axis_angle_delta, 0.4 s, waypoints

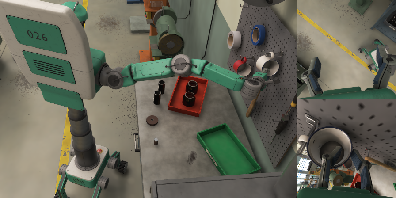R 186 -1035 568, 90 -36 -22, -31 -22 -92, 26. L 371 352 332, 41 -14 -90, -30 -95 1, 116. Base. Camera -1051 -792 1494, 67 20 -71, 31 -95 2

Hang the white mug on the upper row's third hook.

right position: -3.1 1.4 0.7; rotation: -0.07 -1.00 -0.05 0.2
left position: 0.0 0.0 0.0
base: 0.0 0.0 0.0
